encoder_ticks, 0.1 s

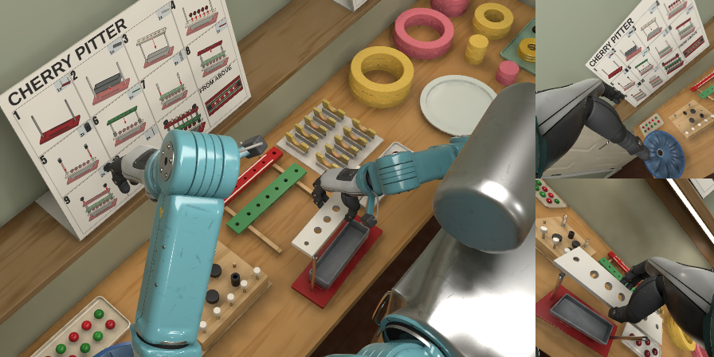R joints 34 23 -56 136 10 -112 60, 356 -84 193, 0 -1 -100, 100 5 0, 44, tips 15 15 124, 24 74 125, 6 75 125. L joints 125 54 -61 99 91 -115 44, 389 299 617, 0 0 -100, -100 0 0, 96, tips 15 12 123, 21 -106 124, 4 -106 125. Torso joints 440. Base. Camera -44 588 1383, 38 -44 -82, -76 -65 0
2439,2314,1408,3595,2160,775,2734,44,15,15,124,24,74,125,6,75,125,3468,2662,1352,3172,3084,739,2552,96,15,12,123,21,-106,124,4,-106,125,440,0,0,2048

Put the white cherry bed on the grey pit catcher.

2434,2317,1407,3604,2160,772,2735,29,17,43,118,23,60,122,6,61,121,3468,2662,1352,3172,3084,739,2553,96,15,12,123,21,-106,124,4,-106,125,440,0,0,2048
